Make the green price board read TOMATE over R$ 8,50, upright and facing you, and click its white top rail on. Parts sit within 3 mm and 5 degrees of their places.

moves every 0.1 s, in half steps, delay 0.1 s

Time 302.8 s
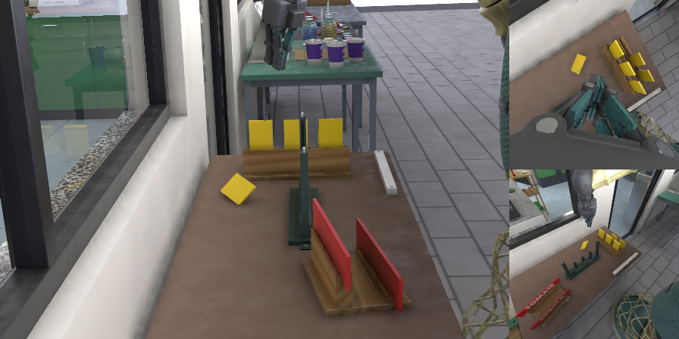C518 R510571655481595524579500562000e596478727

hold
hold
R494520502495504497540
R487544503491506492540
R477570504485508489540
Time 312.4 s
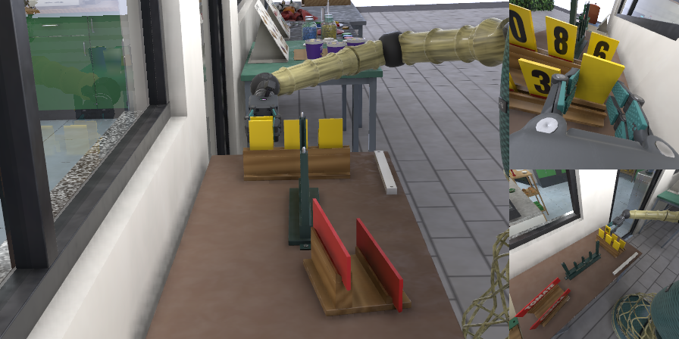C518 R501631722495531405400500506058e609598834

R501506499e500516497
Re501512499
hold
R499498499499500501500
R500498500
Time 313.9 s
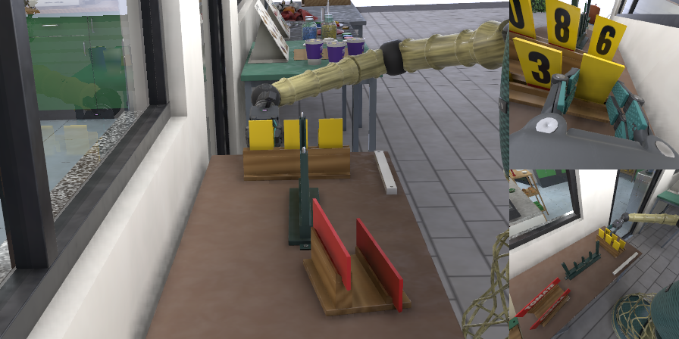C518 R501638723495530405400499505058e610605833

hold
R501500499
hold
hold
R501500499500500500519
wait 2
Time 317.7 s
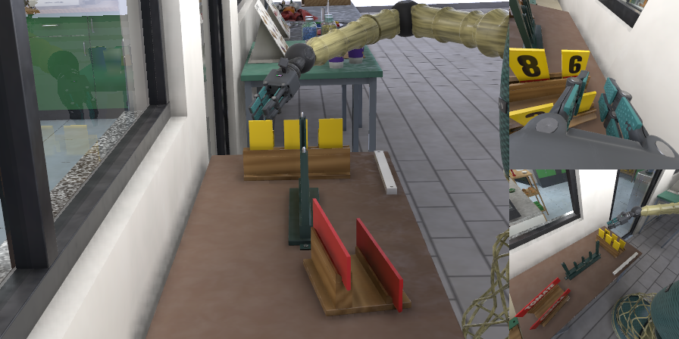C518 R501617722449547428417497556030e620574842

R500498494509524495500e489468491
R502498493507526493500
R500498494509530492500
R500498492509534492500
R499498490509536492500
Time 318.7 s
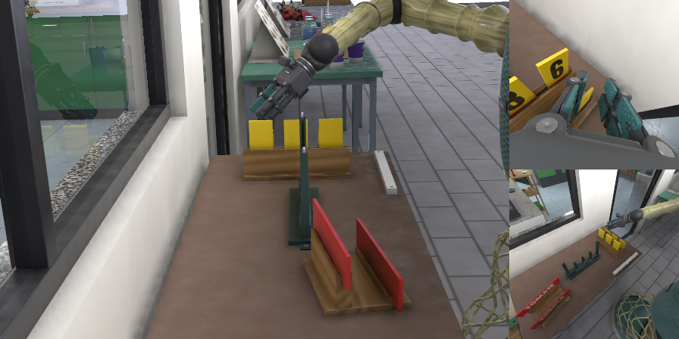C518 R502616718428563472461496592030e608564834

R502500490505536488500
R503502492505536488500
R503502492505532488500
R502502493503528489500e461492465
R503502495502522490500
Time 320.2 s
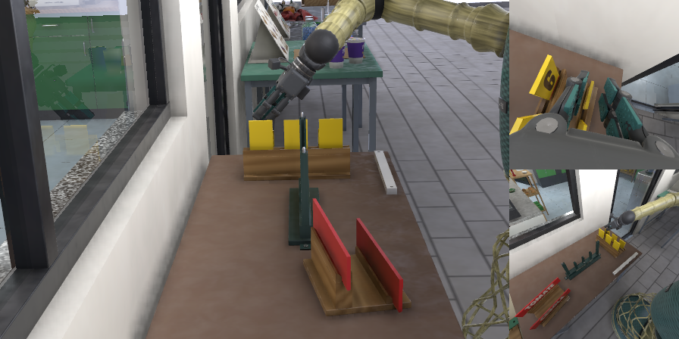C518 R503618715434575508505494600030e590558819

R500528500
R499520499
R500512497
R501506499
R501502499
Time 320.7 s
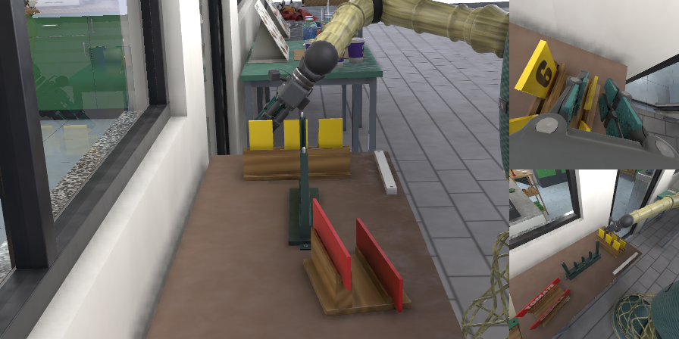C518 R502624715435575508505493600030e588561818

hold
hold
R501500499500500500470
hold
R500498500
hold
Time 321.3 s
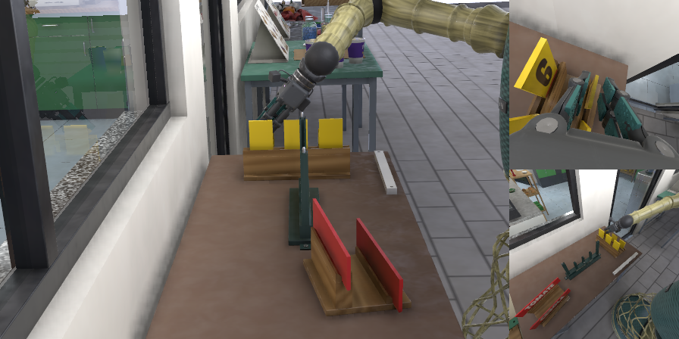C518 R503625715435575508505493600016e588561818

hold
hold
R501488499
R500466497
R499438496
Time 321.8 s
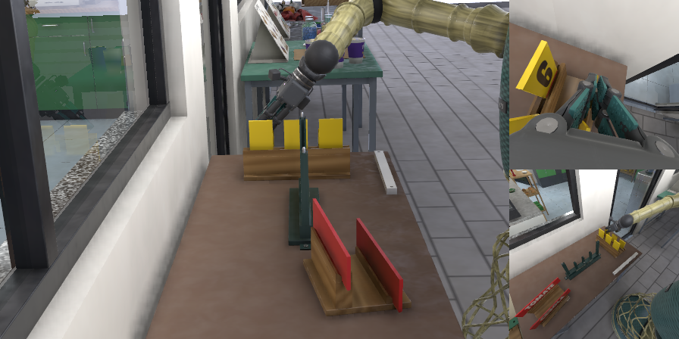C518 R503623715435575508505494600005e589561819

R500412492500498500500e508464500
R502398485500494500500e509458498
R504398475500490500500e505454490
R505402458500484500500e501454486
R507406445500478500500e497458481
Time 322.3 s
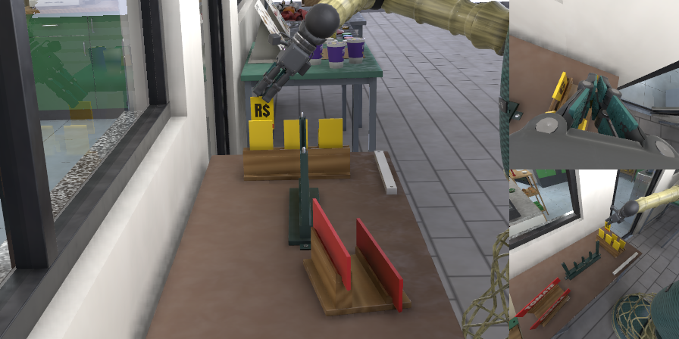C518 R503598711434575504499494600005e591550818

R508416434500474500500e491464478
R510424424499470501500e487468474
R512436414497468500500e482474471
R514446410497464500500e479480468
R514454407497462500500e476486467
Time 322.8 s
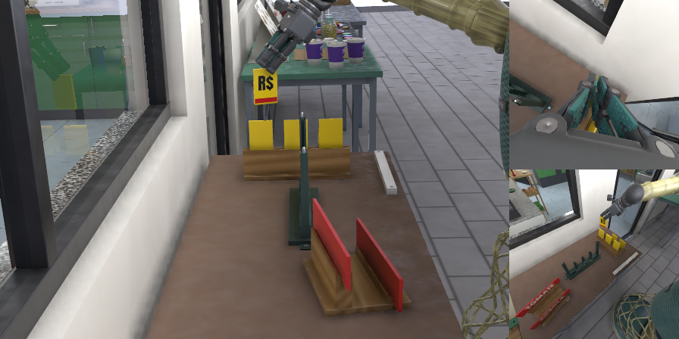C518 R506578691436576486473494596005e588541811

R514462407499462499500e474490464
R515472406499464499500e471492461
R515480406497464500500e470498460
R515484406497462500500e467506460
R514488407497462500500e464512457
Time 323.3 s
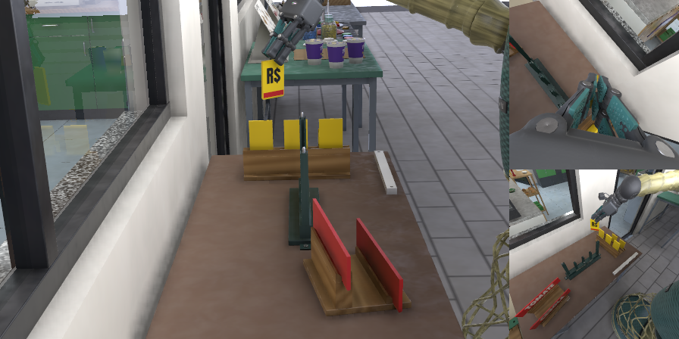C518 R511569665445576465441495581005e580537800

R514494407499462499500
R515498406499462499500
R515500406497462500500
R517504407496462498500e459528442
R515506409497464497500e458532438
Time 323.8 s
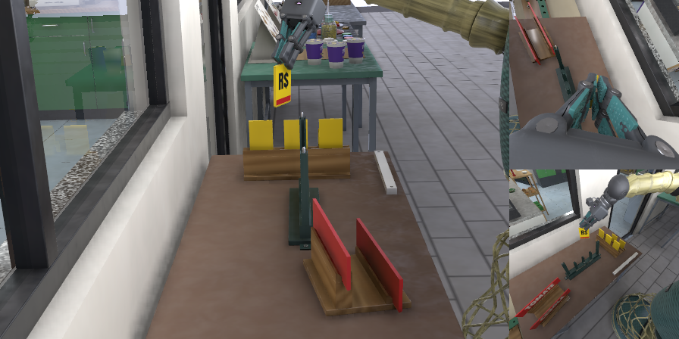C518 R515567639462576447417497555005e570539786

R515510409499464499500e459532432
R517514407499464499500
R517518407499464499500
R515520417497466500500
R513522427497470500500
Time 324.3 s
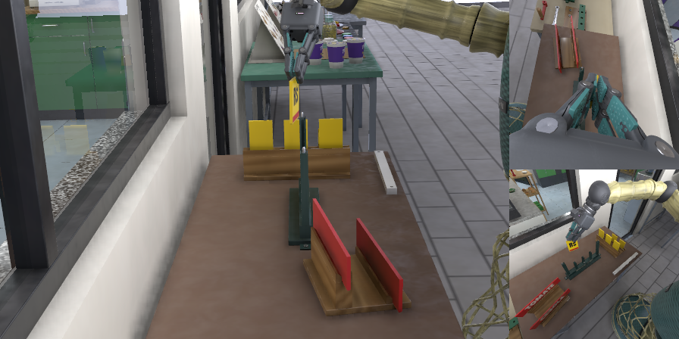C518 R519571615484576437403499524005e559548767

R510520443499476499500
R508518458500482500500
R507516472500490500500
R505514485500494500500
R502510493
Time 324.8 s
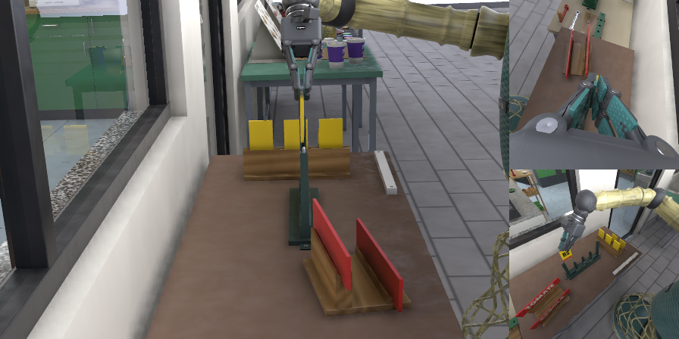C518 R521576602496576435400500506005e554555754

R500506497
hold
R501500499
hold
R500500500
hold
R500504500
R501512501499500499500
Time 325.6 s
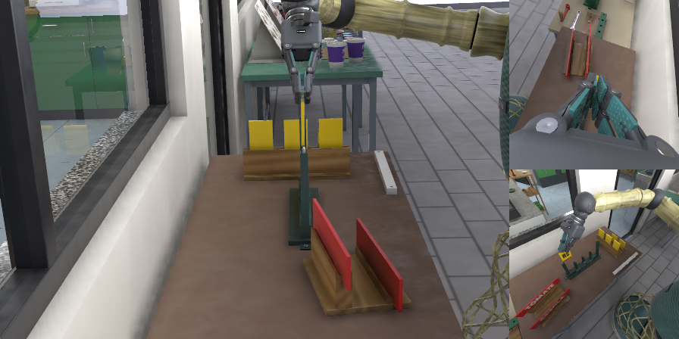C518 R521577601496576435400499505005e553556753

R501518501
R500518503
R500520500
R501526499
R501538499
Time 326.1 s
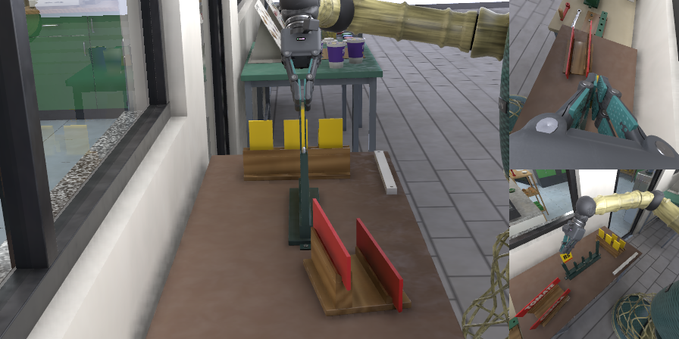C518 R521582602497576435400500505005e553558754

R500552500
R501556501e496540504
R500548500e497538505
R500542500e498526504
R503542500e500520506
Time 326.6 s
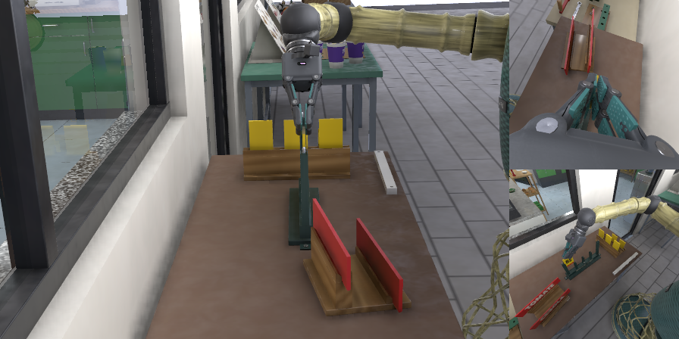C518 R521595602497576435400500505005e552566755

R503550500e500522506
R500564500
R500568500
R500564500
R501548501
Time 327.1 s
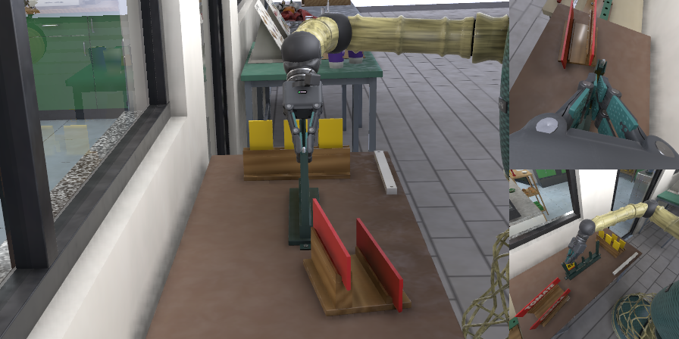C518 R521610602496576435400500505005e552574756

R501532501
R500518500
hold
hold
R501504501499500499524
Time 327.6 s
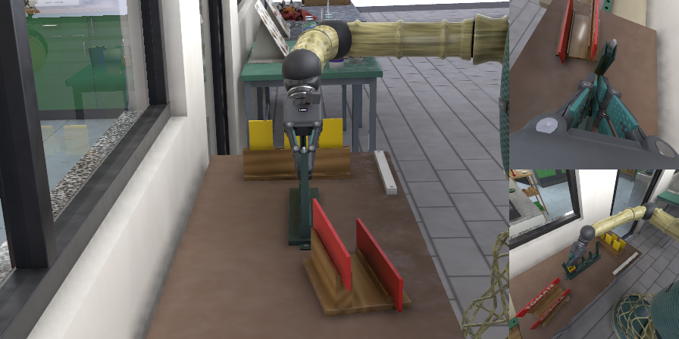C518 R521618602496576435400500505005e552577756

hold
hold
hold
R499500499
hold
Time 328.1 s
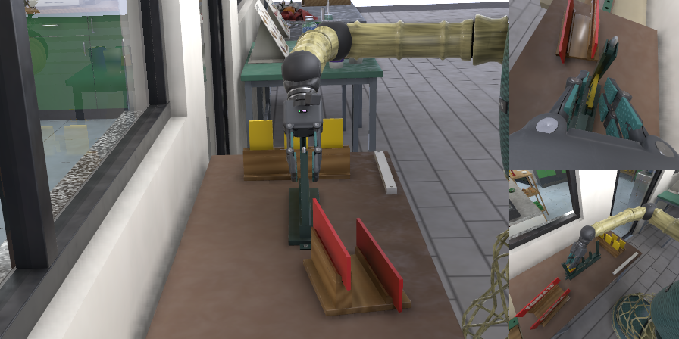C518 R521618602497575434400501505030e552578757

R501486501501498501500
R500464503503498500500
R500448518507490499500
R503448543514478501500
R502456560520470501500
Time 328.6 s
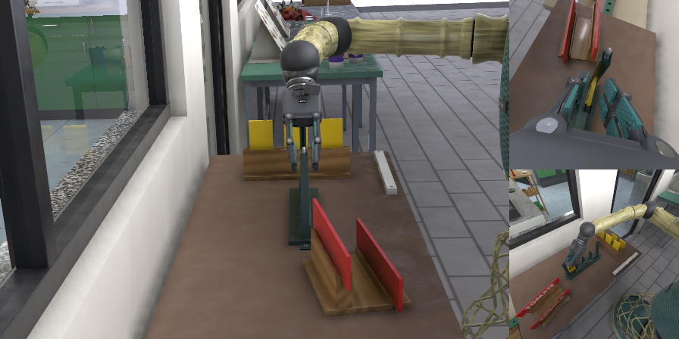C518 R521612604499577436400500502030e552574757

R502464565520468501500
R502470565521468503500
R502472565522466504500
R500474567522466504500e505476509
R500478567522468507500
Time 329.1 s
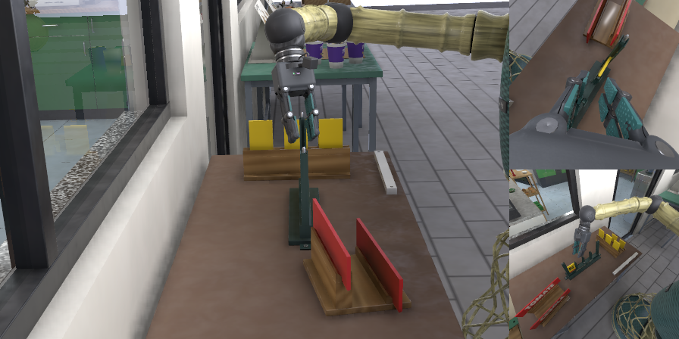C518 R522602621513587453404500473030e554566761

R500480567521468508500
R503480567521466508500
R503482567522466510500
R500484567521468511500
R499484565519468512500
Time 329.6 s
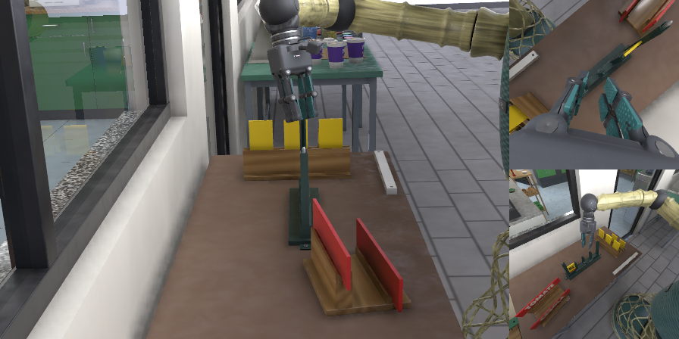C518 R522596639516595475416500445030e556558765

R500486567518466514500
R500488567516466515500
R500490567516468515500e516484534
R500490567515468516500
R500494567513466518500
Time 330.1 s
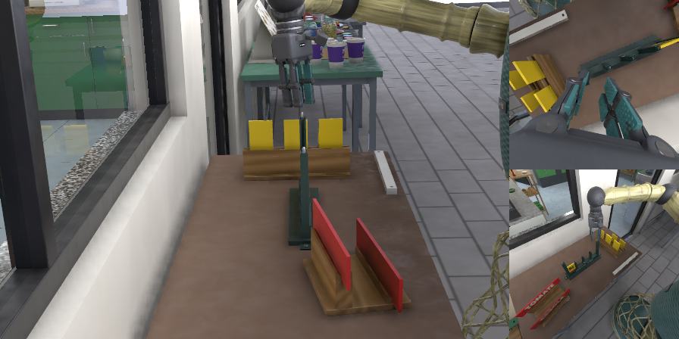C518 R522593657508599493436500423030e560552773

R499496565513468518500
R499498565512468519500
R499500565509468519500
R499506565509468519500e531504558
R501512564509468519500e532510560
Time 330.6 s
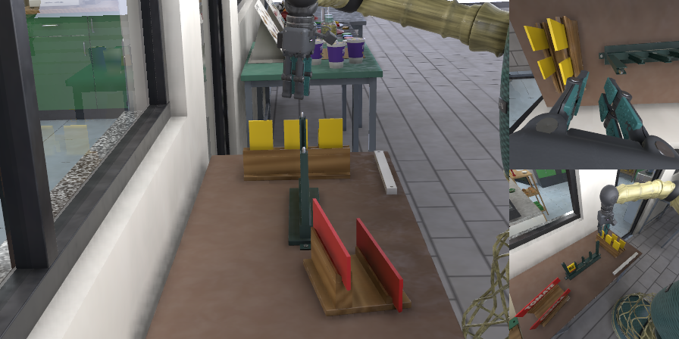C518 R522592676490599503463499407030e567548786

R501520561506468519500e536516564
R500528557503472519500e537522563
R499538549503476516500e535528560
R501542534502482511500e524530543
R500538518501490507500
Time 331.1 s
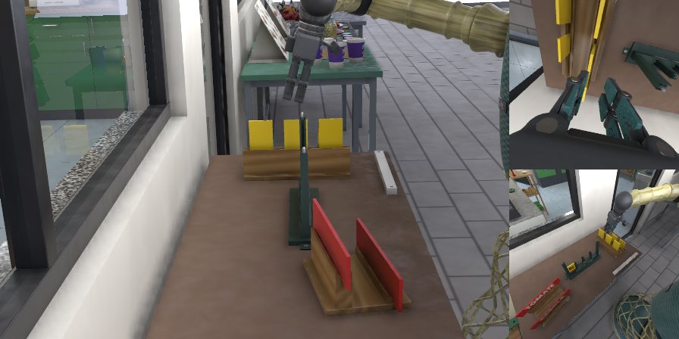C518 R522599692472596503490500401030e577554803

R500530508500496503500
R501518501
R500512500
R500506500
hold
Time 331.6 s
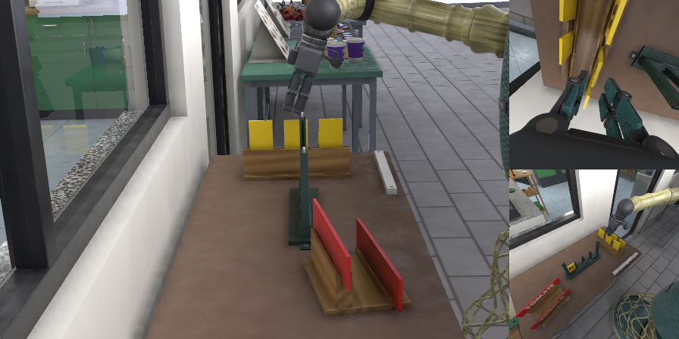C518 R522606695468595502495500400030e579558807

hold
R503514500
R503526500
R501532501
R500530500
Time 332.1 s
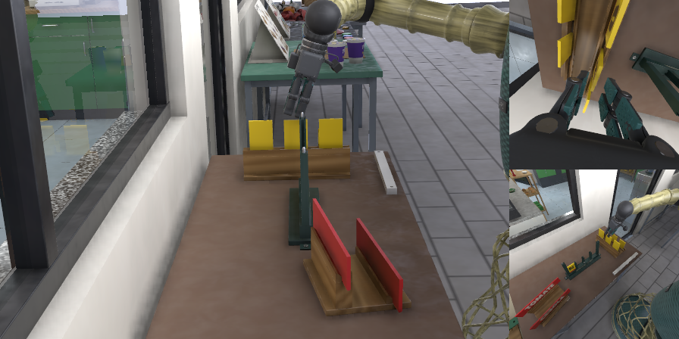C518 R522609695469595502495500400030e579559807

R501524499
R501514499
hold
hold
hold
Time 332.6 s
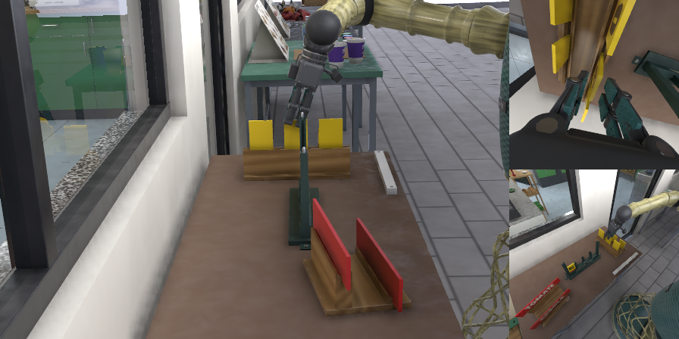C518 R522614695469595502495500400030e579561808

hold
R500500500500498500470
hold
hold
hold
hold
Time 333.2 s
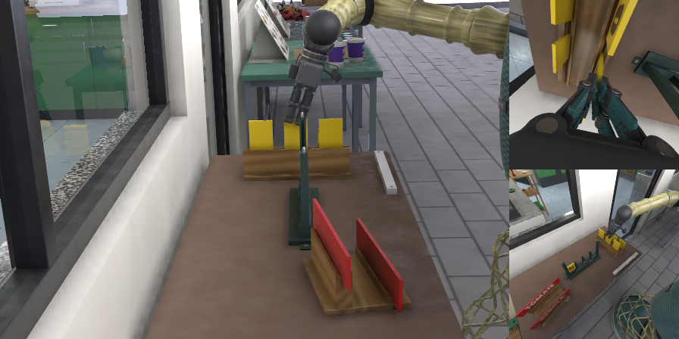C518 R522615695469595501495500400005e579561808

hold
R501496499
R500476497e500494500
R500450497501502501500e500482497
R500422494500504500500e499466490
R501404486500508500500
R499398472500516500500
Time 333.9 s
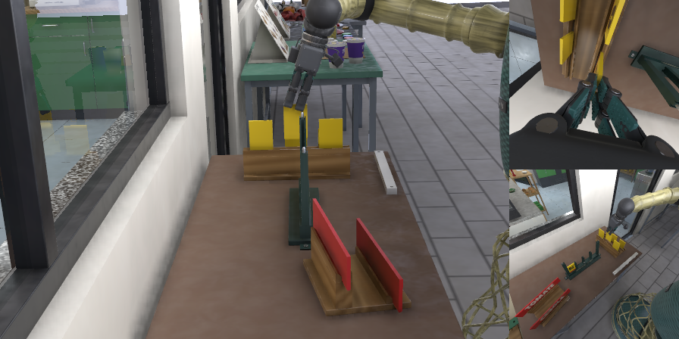C518 R522602694468595502493500400005e579557807

R498406456501524499500
R499422442501532499500e466446429
R499440436501536501500e465454424
R498456435501538501500e466458420
R501468435500538500500e476442419
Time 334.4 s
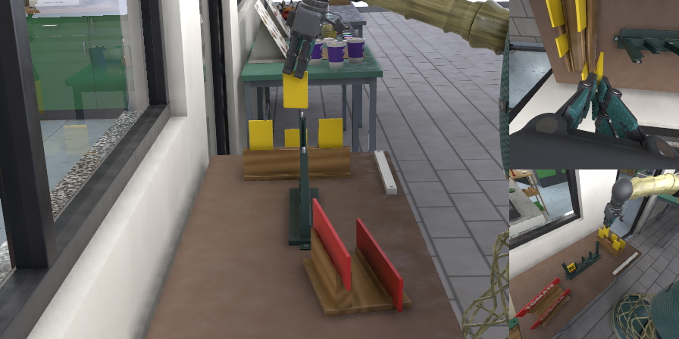C518 R522580681470595511467500406005e572542792

R501480435500536500500e486430418
R501484435499536501500e488440420
R501490435499536501500e493440420
R499496436500538500500e496442418
R499498436500538500500e489466419
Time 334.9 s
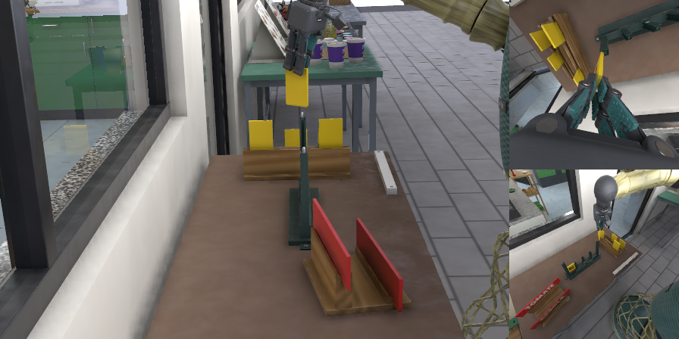C518 R522576663476595520436500423005e568525769

R501502435499536501500
R499508436499536501500
R501512438500536500500e495476419
R501514435501536501500e504464414
R502514434500538503500e501478416
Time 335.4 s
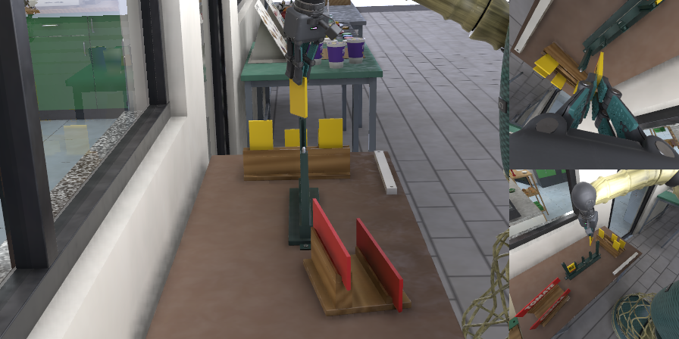C518 R522578645485595527413500451005e565518747

R501520435499538501500e493500423
R499524436499536501500
R501528435499536501500
R502534436499536501500
R502538445500532500500
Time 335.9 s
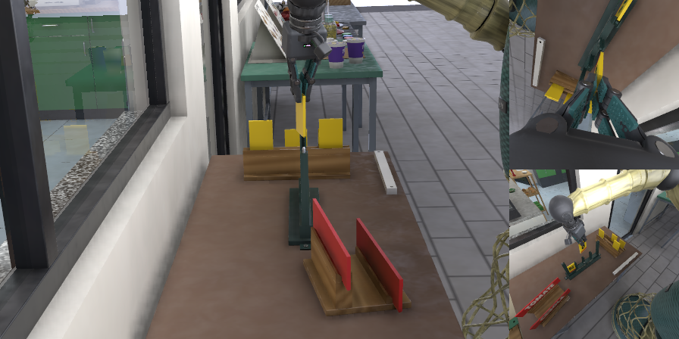C518 R522584627495595531401500484005e564517725

R501536456500526500500
R500532467499518501500
R501530477499514501500
R502524487
R500516494
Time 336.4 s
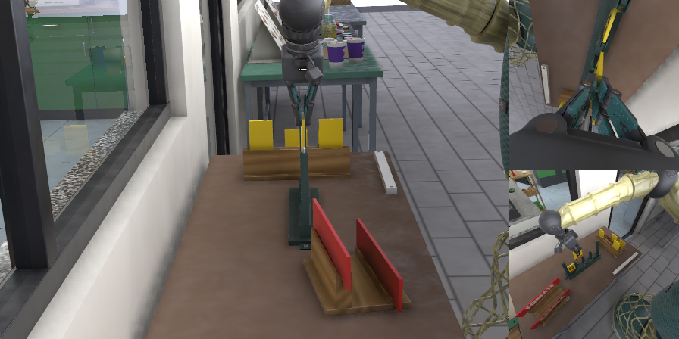C518 R522594617501595531400500504005e562523712

R500508497499502501500
hold
R500500500500500500500
hold
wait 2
R501506499500500497500
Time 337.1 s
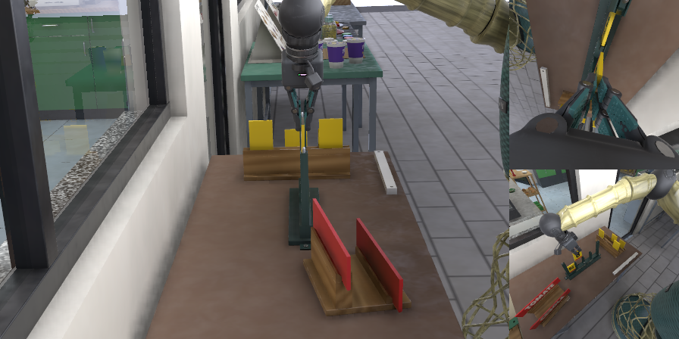C518 R522595617501595531400499505005e561524712

R501512499500502494500
R500514500
R500516500
R501518501
R500520500
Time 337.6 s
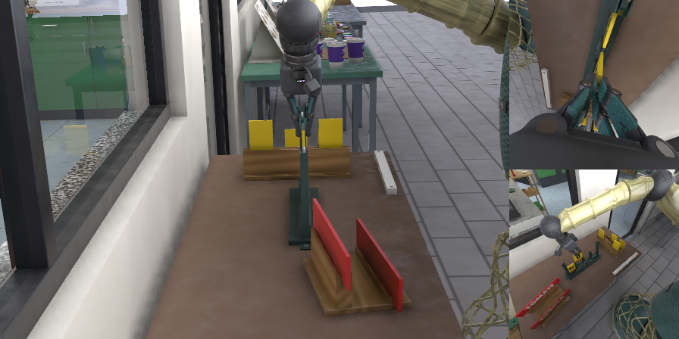C518 R522599617503595531400502506005e560526711

R500528500
R501540501
R503552500
R501562501
R500558500
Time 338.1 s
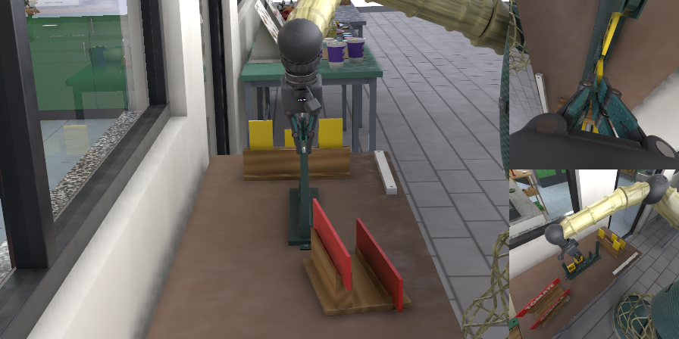C518 R522610617503595531400501506005e558531711

R500548500
R503534500
R503520500
R501508501
hold
